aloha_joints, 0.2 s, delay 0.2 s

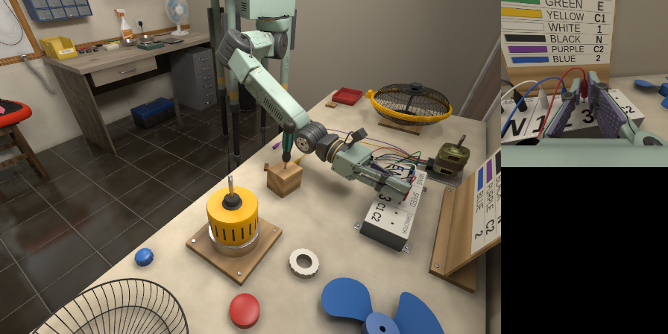R joints 49 101 -122 82 -61 -26 -11, 1013 -61 87, 94 34 -8, 35 -94 2, 11. Torso joints 605. Base. Camera 1274 -515 463, -74 29 -61, 37 93 -1
[0.861, 1.766, -2.134, 1.439, -1.060, -0.446, -0.199, 0.09, 0.605, 0.000, 0.000, 0.000]

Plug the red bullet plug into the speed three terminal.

[0.848, 1.732, -2.148, 1.415, -1.077, -0.434, -0.202, 0.00, 0.605, 0.000, 0.000, 0.000]
